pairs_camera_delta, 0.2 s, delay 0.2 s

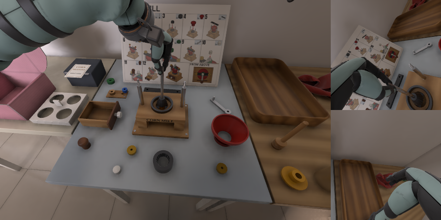R 282 -236 281, 0 65 76, 85 -41 34, 81, tips 13 -10 103, 18 89 104, 3 90 105. L -10 -105 356, 0 65 76, -57 63 -53, 0, tips 15 -32 104, 14 -47 105, 5 -38 53. Base. Camera 404, 0 -65 -76

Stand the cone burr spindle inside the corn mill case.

R: position x=+0 y=+0 z=+0 | L: position x=+0 y=+4 z=+4 rotation rx=+0.0 ry=+0.0 rz=+0.0 thumb thumb_x=+0 thumb_y=-10 thumb_z=-4 index index_x=+1 index_y=+9 index_z=-4 middle middle_x=+0 middle_y=+0 middle_z=+0
